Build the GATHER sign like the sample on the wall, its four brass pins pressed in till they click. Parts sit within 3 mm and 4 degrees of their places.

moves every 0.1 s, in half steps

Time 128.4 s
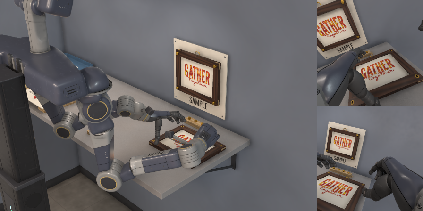C527 R535729617506568573558438553027t515517624i515576625m506543574r490540566l479539560e451742578 L506744650542590488430524433096t514535608i521371607m504372609r488380610l469385594e397737661

Lt501502497r500485492l501485488
Ll501494493
Rt500494501i500509500m500501505r500500501
Rt500476500i501527496m498512524r499500512l500498505 Lr500498499
Rt498460493i504543488m497546540r497523541l499506528
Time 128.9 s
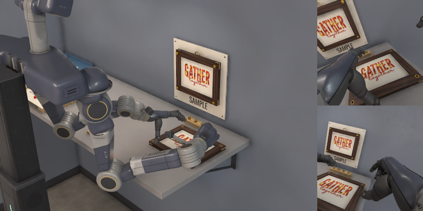C527 R535729617506568573558438553039t515511625i515585625m506545581r490539568l479538561e451742578 L506744650542590488430524433096t515536606i521370607m504370608r487369604l469375584e397737661

Rt500455483i505542484m498577530r495565546l494540544
Rt499467482i505529485m499576510r497583528l488578526
Rt499483488r500565503l488579498
Rt501494494l495551479
Rt501498497r501515492l501518485
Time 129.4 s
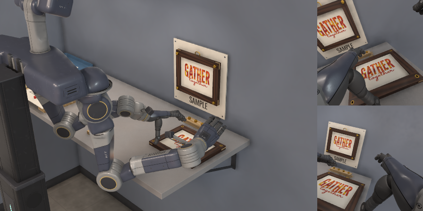C527 R535729617506568573558438553096t514464607i521629607m503630609r487622609l468622587e451742578 L506744650542590488430524433096t515536606i521370607m504370608r487369604l469375583e397737661

R499502502499500496500l502506493 L496498507499500498500
R505514511494506487500 L483500546500498492500
R512528520490512478500 L473502584501496489500
R516532527484516479500 L470504597501496502500
R520530530478518487500 L474508594500496516500
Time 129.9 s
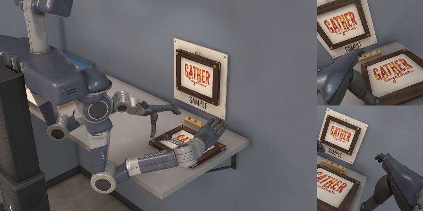C527 R539735621522573565555436554096t515464606i521629607m503630608r487630604l469625584e445742577 L501744668543590490432525432096t515536606i521370607m504370608r487369604l469375583e389739661

R521526525474516503500 L482520579499498527500
R518520520473512516500 L487534566497498534500
R517518516474508519500 L488542557495498536500
R514522515473508522500 L490544548497498534500
R512526513473506524500 L493526527497498519500
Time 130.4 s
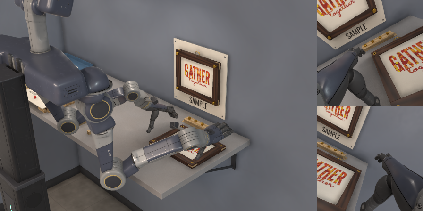C527 R544743626514590542568461562096t515464606i521629607m503630608r487630604l469625584e451741580 L497755684515598487429501430096t515536606i521370607m504370608r487369604l469375583e397736668

R510528514475504523500 L494506510
R509532512475504523500
R509536510476504525500
R511540511476502525500
R511538511477502523500
